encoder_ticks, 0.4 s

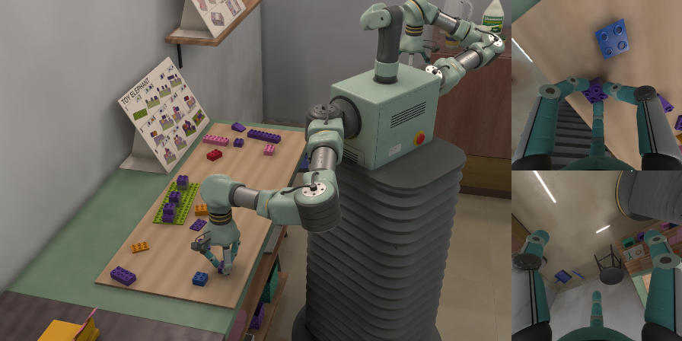R joints 121 90 -88 130 -133 154 91, 260 -428 239, 0 0 -100, 37 93 0, 142, tips 0 -82 147, 71 41 147, -71 41 147. L joints 91 139 -103 126 -127 96 -1, 48 565 33, 0 0 -100, 77 64 0, 26, tips 0 18 143, 21 -9 145, -21 -9 145. Torso joints 346. Base. Camera -963 1225 1056, 68 -52 -52, -62 -78 -3
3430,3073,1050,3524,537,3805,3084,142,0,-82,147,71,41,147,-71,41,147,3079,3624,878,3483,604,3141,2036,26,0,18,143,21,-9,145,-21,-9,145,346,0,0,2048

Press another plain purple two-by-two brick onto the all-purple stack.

3428,3074,1048,3525,541,3797,3089,142,0,-82,147,71,41,147,-71,41,147,3072,3610,923,3491,614,3182,2036,11,0,1,134,-9,5,126,10,5,126,347,0,0,2048
